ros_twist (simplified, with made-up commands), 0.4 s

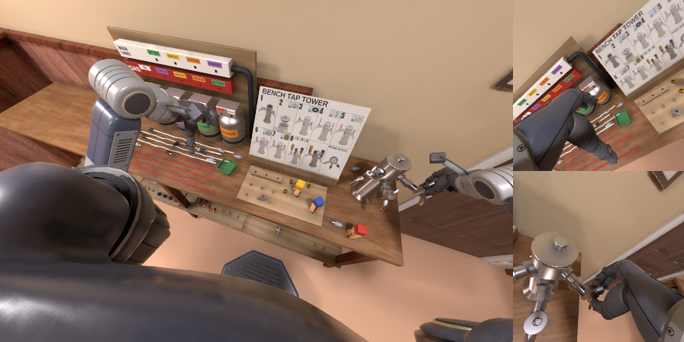R 517 -421 1001, 0 0 -100, 90 -43 1, 16, tips 10 31 123, 24 65 125, 6 57 123, -10 42 56, -22 42 51. L 381 293 1132, 0 0 -100, -100 0 0, 96, tips 15 12 123, 21 -106 124, 4 -106 125, -13 -107 122, -28 -104 102. Base. Camera 97 21 1502, 50 18 -85, 33 -94 0

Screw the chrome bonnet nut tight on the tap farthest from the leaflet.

right_twist: {linear: {x: 0.001, y: 0.000, z: 0.002}, angular: {x: 0.00, y: 0.00, z: 0.00}}
right_gripper: {position: 0.018}
right_thumb: {thumb_x: -0.031, thumb_y: -0.057, thumb_z: 0.016}
right_index: {index_x: 0.004, index_y: 0.033, index_z: 0.008}
right_middle: {middle_x: 0.002, middle_y: 0.010, middle_z: 0.001}
right_ring: {ring_x: 0.000, ring_y: -0.003, ring_z: 0.000}
right_little: {little_x: 0.000, little_y: 0.000, little_z: 0.000}
left_twist: {linear: {x: 0.001, y: 0.000, z: 0.000}, angular: {x: 0.00, y: 0.00, z: 0.00}}
left_gripper: {position: 0.096}
left_thumb: {thumb_x: 0.000, thumb_y: 0.000, thumb_z: 0.000}
left_index: {index_x: 0.000, index_y: 0.000, index_z: 0.000}
left_middle: {middle_x: 0.000, middle_y: 0.000, middle_z: 0.000}
left_ring: {ring_x: 0.000, ring_y: 0.000, ring_z: 0.000}
left_little: {little_x: 0.000, little_y: 0.000, little_z: 0.000}
cmd_vel: {linear: {x: 0.000, y: 0.000}, angular: {z: 0.002}}
